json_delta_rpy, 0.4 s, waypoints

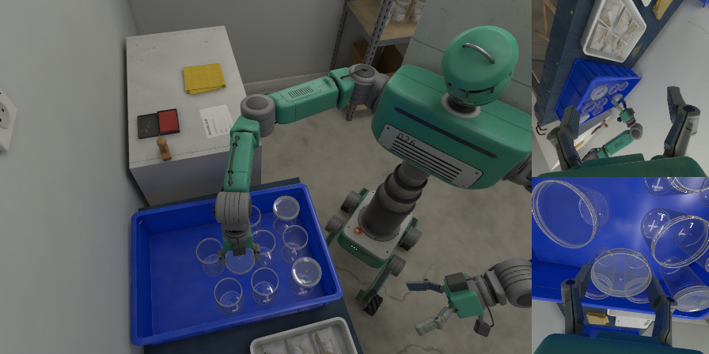R 675 -260 166, 14 16 -98, -74 68 0, 80. L 546 143 270, 58 -60 -55, 80 28 53, 116. Base. Camera 896 -27 1044, -45 -33 -83, -61 79 2

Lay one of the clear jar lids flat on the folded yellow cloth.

{"right": {"position": {"x": -0.1, "y": 0.6, "z": 20.1}, "grip": 0.60}, "left": {"position": {"x": 0.0, "y": 0.0, "z": 0.3}, "rotation": {"roll": -0.1, "pitch": 0.0, "yaw": 0.0}}, "base": {"forward": 0.0, "left": 0.2, "turn_left": 0.0}}
